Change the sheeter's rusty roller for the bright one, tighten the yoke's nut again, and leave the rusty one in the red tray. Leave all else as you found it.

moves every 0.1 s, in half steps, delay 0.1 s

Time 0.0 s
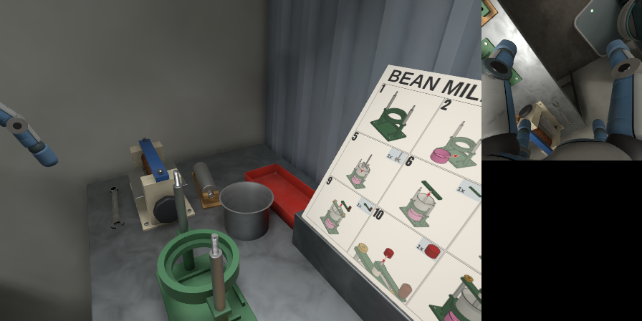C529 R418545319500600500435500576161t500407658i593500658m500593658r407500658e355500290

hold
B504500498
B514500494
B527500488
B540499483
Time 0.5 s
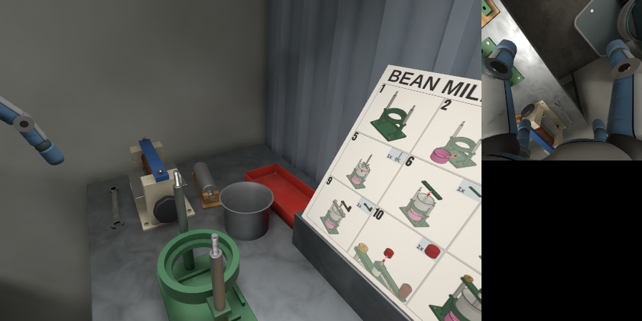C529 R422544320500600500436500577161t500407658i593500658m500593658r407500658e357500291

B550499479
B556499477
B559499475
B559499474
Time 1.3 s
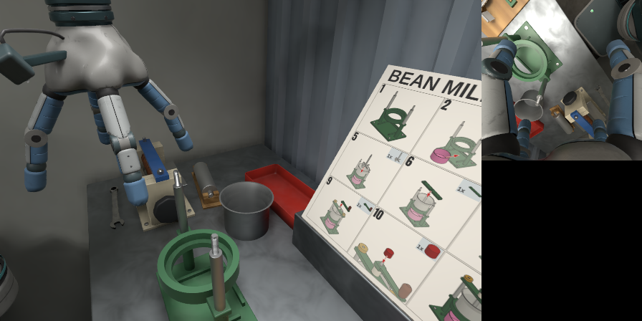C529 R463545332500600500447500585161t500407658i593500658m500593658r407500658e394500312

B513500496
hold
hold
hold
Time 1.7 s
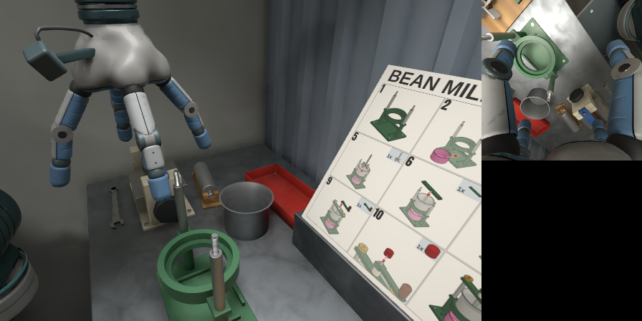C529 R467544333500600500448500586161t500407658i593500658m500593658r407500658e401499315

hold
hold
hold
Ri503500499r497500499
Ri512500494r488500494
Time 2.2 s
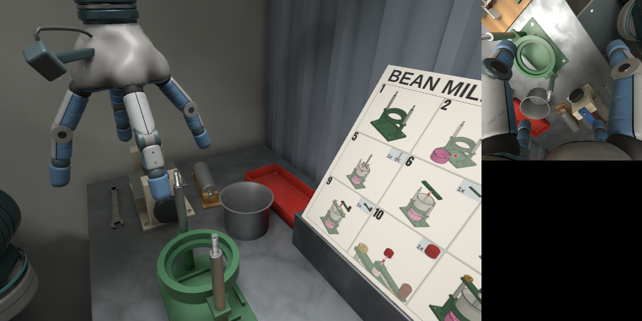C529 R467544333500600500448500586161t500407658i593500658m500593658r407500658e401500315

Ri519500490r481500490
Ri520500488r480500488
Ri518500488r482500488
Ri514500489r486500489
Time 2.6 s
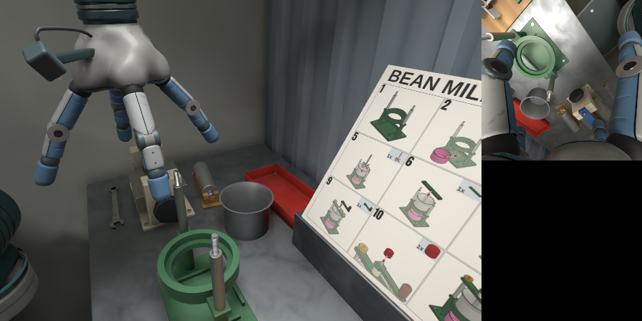C529 R467544333500600500448500586161t500407658i610500649m500593658r390500649e401500315

hold
hold
R499502506500502500500t500502500i502500498m500498500r498500498
R498502512500504500500t500512500m500488500
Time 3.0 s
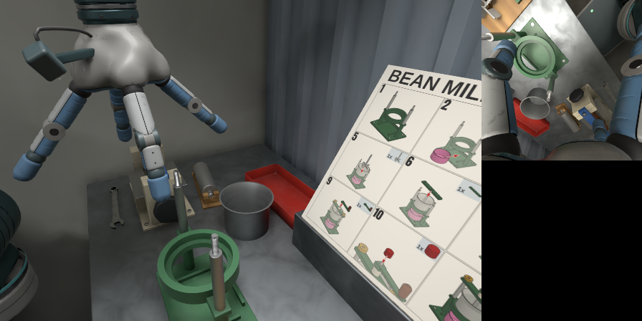C529 R467544333500600500448500586161t500407658i623500639m500593658r377500639e401500315

R497504518500506500500
R494506523500506500500t500511499m500489499
R493508529500508500500t500511499m500490499
R493508535500510500500t500512500m500489500
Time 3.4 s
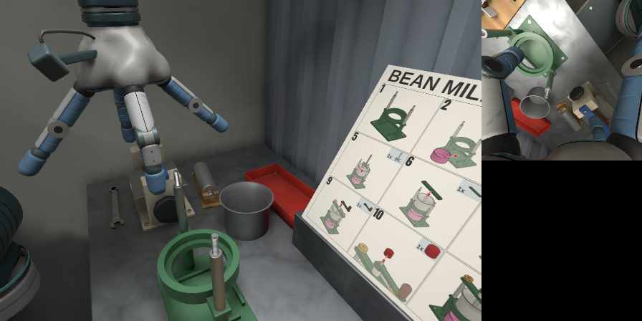C529 R467545337500600500452500588143t500419658i624500638m500581658r376500638e400500316

R492510541500512500500t500513500m500488500
R491510547500514500500t500513500m500488500
R490512553500516500500t500512500m500488500
R489514557500516500500t500505500m500489500
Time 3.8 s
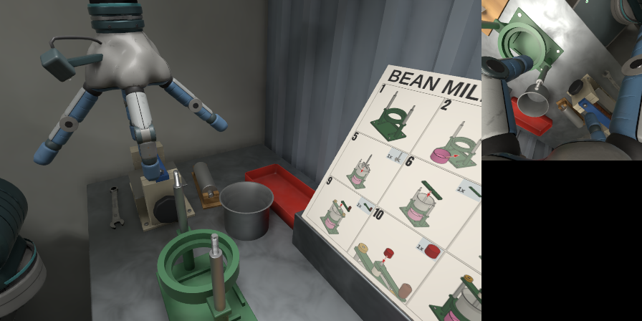C529 R465547345500600500460500591114t500435657i624500638m500568658r376500638e400500319

R489514559502516500500t500504500m500495500
R489514559502518500500m500495500
R489514559500518500500t500506500m500494500
R489514557500518500500t500501500m500498500
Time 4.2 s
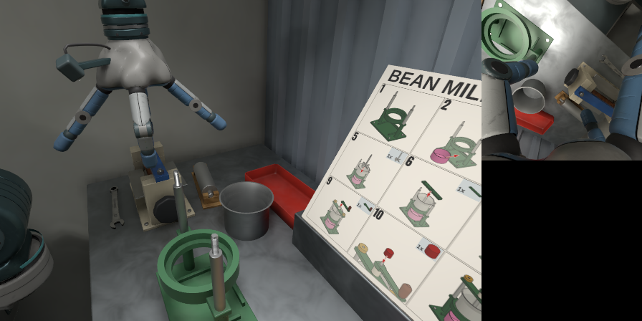C529 R463550358500600500472500596098t500442657i624500638m500559658r376500638e401500323

R490514555500516500500
R490512551500514500500m500501500
R491512545500514500500
R492512539500512498500
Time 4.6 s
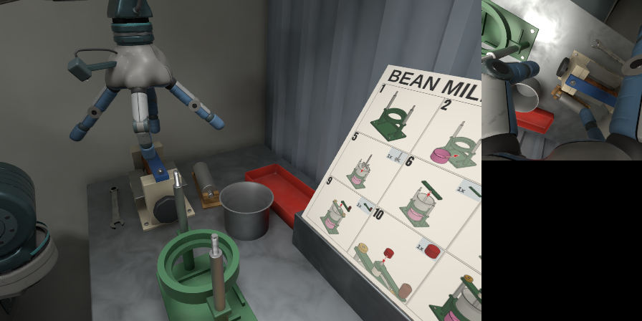C529 R460553369500600500484500599094t500444657i624500638m500556658r376500638e402499329

R493516529
R497518522500502500500
R498518512
R499516504
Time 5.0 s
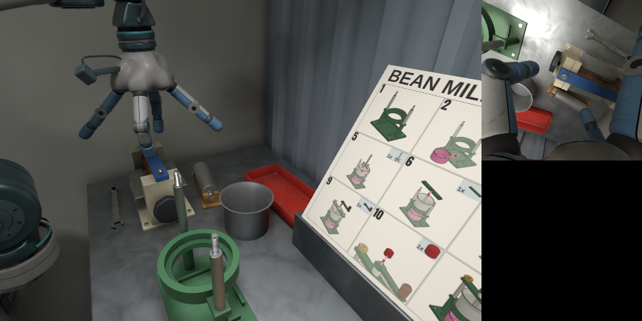C529 R459557376500600500489500599094t500444657i624500638m500556658r376500638e403499332

hold
hold
hold
hold
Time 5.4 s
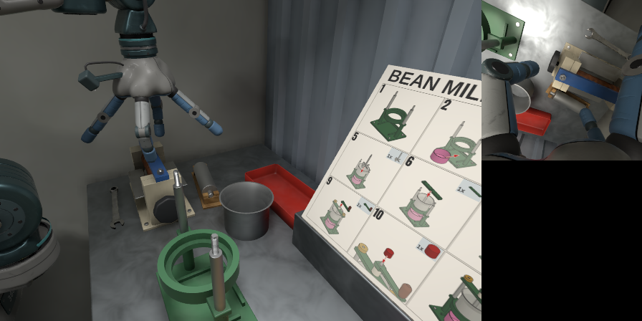C529 R459559377500600500489500599094t500444657i624500638m500556658r376500638e403499332

R500504500500512500500t500506500m500494500
R502508500500524500500t500512498m500488497
R502510500500530500500t500512495m500488495
R500512500500532500500t500511485m500488486
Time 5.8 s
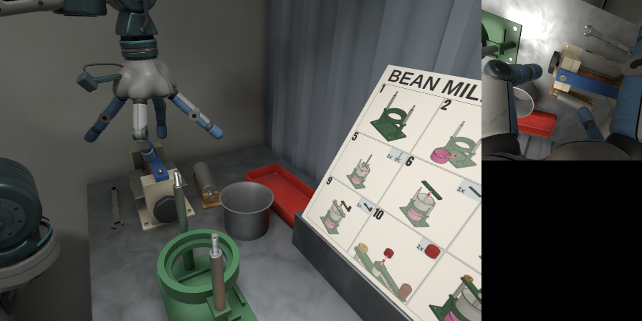C529 R459560377500600500501500600078t500452656i624500638m500549656r376500638e403499332

R500512500500534500500t500514473m500486472
R500510500500534500500t500512477m500488476
R500510500500532500500t500510486m500490484
R500510500500532500500t500509496m500490494
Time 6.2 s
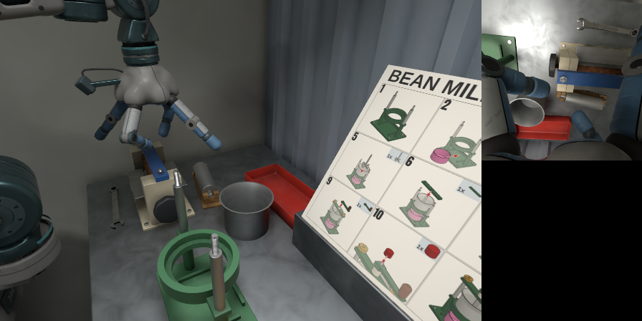C529 R459562377500600500525500597045t500468630i624500638m500533631r376500638e402499333

R500510498500532500500t500512499m500491498
R500510498500532500500t500501499m500497498
R500510500500534498500t500504497i498500502m500492495r502500502
R502510500500534498500t500504500i500500499m500495500r500500499
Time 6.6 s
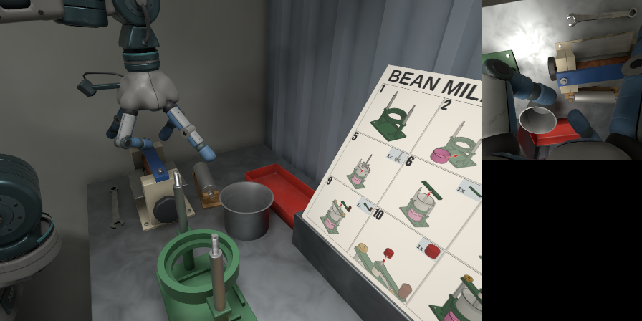C529 R459564376500600500548500588029t500477627i624500638m500525627r376500638e401499335

R502512500500532500500t500504501
R500512500500530500500t500500501i501500499m500500501r499500499
R500512500500524500500t500504497i498500502m500494496r502500502
R500512500500518500500t500501500i500500499m500500501r500500499
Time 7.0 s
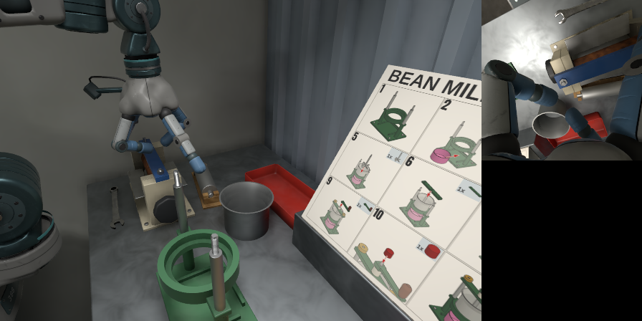C529 R460567377500600500567500574021t500480627i624500638m500520627r376500638e400499336

R500514500t500502499i499500501m500497499r501500501
R500518500500502500500t500499501i501500499m500501502r499500499
R500522500t500499501
R500524500
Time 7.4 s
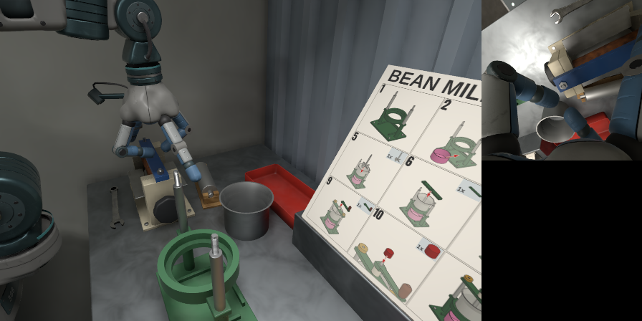C529 R460570376500600500571500570017t500482626i623500639m500518626r377500639e400499337

R500522500
R500520500
R500514500
R500510500
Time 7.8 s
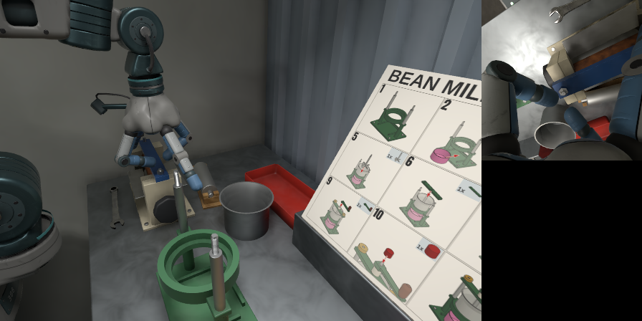C529 R460575377500600500571500570018t500481627i624500639m500518627r376500639e400499337

R500506500
hold
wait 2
R500502500
R500506500
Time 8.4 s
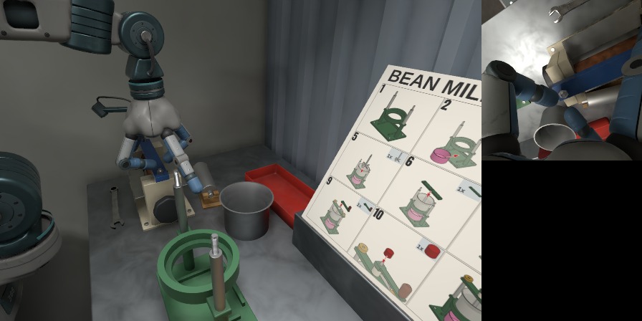C529 R460576377500600500571500570018t500481627i624500639m500518627r376500639e400499337

R498508500
R498508502
R498508502
R498510502
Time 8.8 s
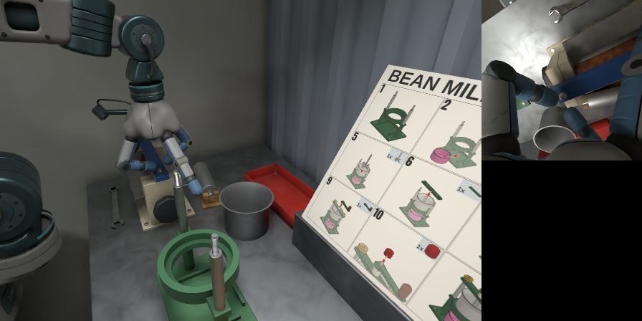C529 R459578377500600500571500570018t500481627i624500639m500518627r376500639e400499337

R498510502
R498508502
R500508500
R500508500
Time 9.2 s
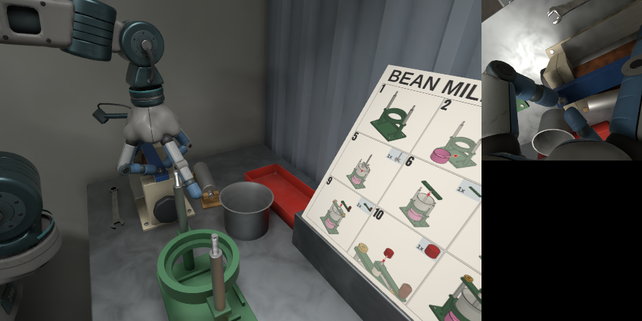C529 R459580377500600500571500570018t500481627i624500639m500518627r376500639e401499337

R500508500
R500508500
R500508500
R500508500
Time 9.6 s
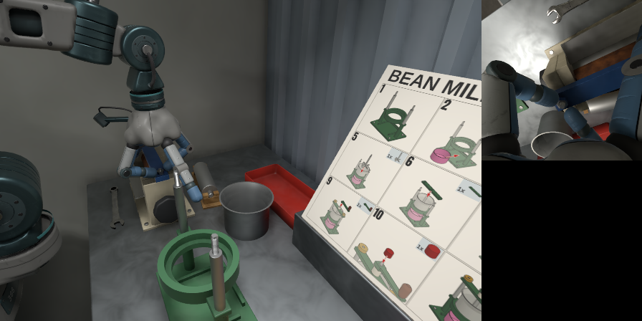C529 R459581377500600500571500570018t500481627i624500639m500518627r376500639e401499338

R500500500
Rm500501501
hold
Rt500500501
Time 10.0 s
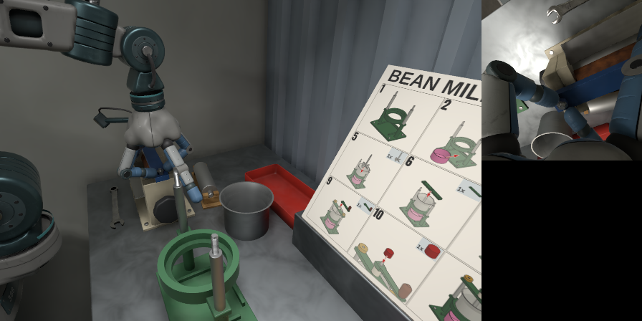C529 R459582377500600500571500570018t500482627i624500639m500518627r376500639e401499338

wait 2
Rt500505501m500495501
Rt500505500
Rt500505500m500495500
Rt500501500m500499500
R500500500t500501499m500498498
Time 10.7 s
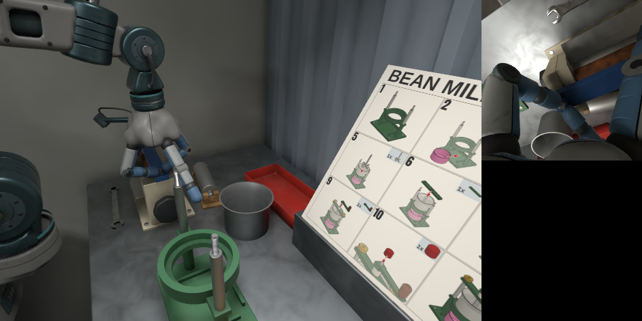C529 R459581377500600500571500570009t500487628i624500639m500514628r376500639e401499338

Rt500501498i497500502m500497497r503500502
R500500500500482500500t500502498i496500504r504500504
R500500500500440500500i494500505r506500505
R500500500500404500500i493500505m500498499r507500505
R502500500500388500500i495500504r505500504
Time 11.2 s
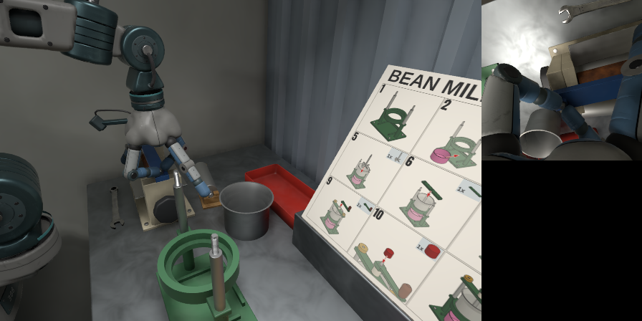C529 R459581377500600500548500588006t500487626i619500643m500513625r381500643e402499337

R500502500500386500500i495500504r505500504
R500502500500386500500i496500503r504500503
R500502500500388500500
R500502500500388500500
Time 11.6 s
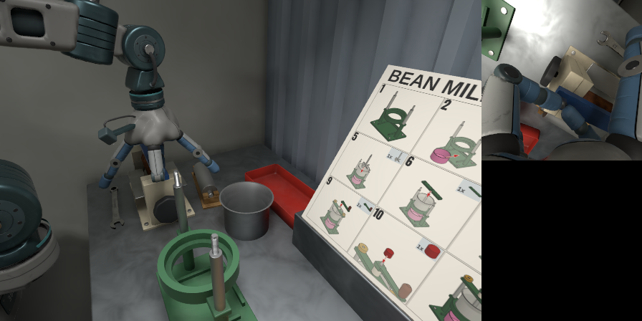C529 R459581377500600500467500594006t500488626i613500647m500513626r387500647e405499332

R500502498500386500500
R500502498500386500500
R500502498500388500500m500499500
R500502498500388500500m500499500
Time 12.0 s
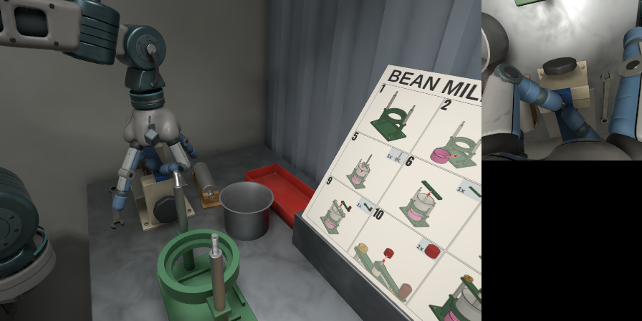C529 R459581377500600500408500539006t500488626i612500648m500513626r388500648e408499329

R500502498500422500500t500498500m500502500
R500502498500508500500t500496500m500504500
R502502500500580500500t500496500
R502502500500610500500
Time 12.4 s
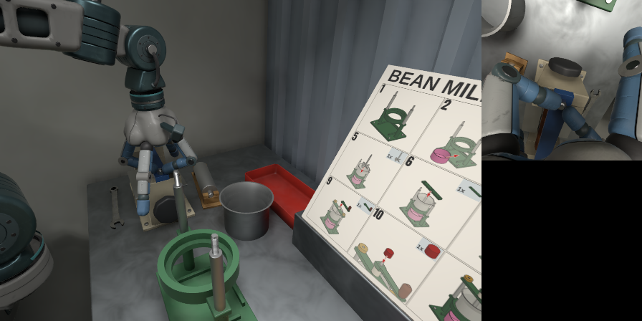C529 R459581377500600500401500514011t500485626i612500648m500515626r388500648e409499327

R500500500500614500500t500498501i506500496m500502501r494500496
R500500500500614500500i509500493r491500493
R500500500500614500500i508500493r492500493
R500500500500614500500t500499501i506500495m500501501r494500495
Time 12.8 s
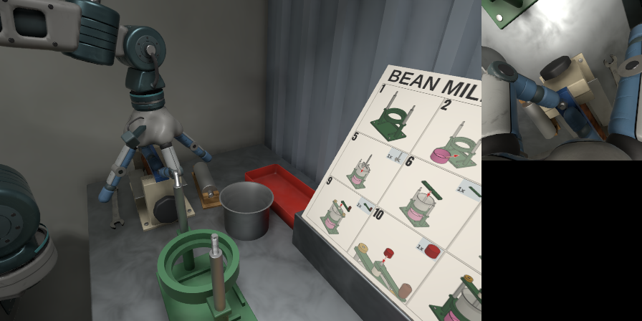C529 R459581377500600500444500583016t500483627i618500643m500517626r382500643e407499330

R500500500500614500500i504500496r496500496
R500500500500612500500i503500497r497500497
R500500500500612502500t500505500m500495500
R500500500500614502500
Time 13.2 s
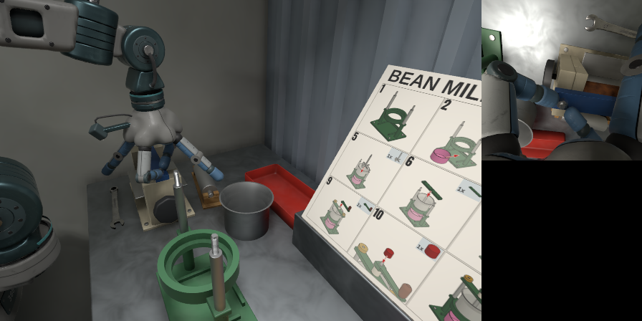C529 R459581377500600500524500597017t500482627i623500639m500518627r377500639e404499334

R500500500500578500500t500505500i501500499m500495500r499500499
R500500500500492500500t500499500m500495500
R500500500500420500500t500501499m500499499
R500500500500390500500t500502498i498500502m500498497r502500501
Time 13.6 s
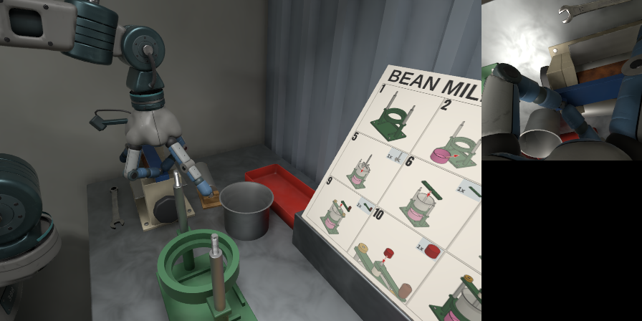C529 R459581377500600500549500587008t500486628i624500638m500513628r376500638e402499336

R498500500500384500500i496500503r504500503
R500502500500386500500i495500504m500497498r506500505
R500502500500386500500t500502499i495500504m500498499r506500505
R500502500500386500500i493500505
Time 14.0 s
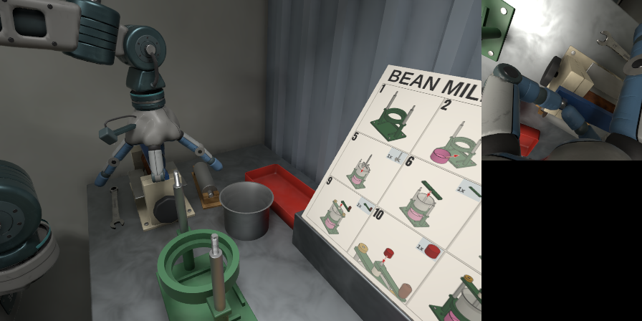C529 R459581377500600500467500595007t500487626i620500642m500513626r381500642e405499332

R500502498500388500500r506500504
R500502498500388500500i494500504r505500504
R500502498500388500500t500501500i499500501m500498499r502500502
R500502498500388500500t500499500i502500498m500499500r498500498
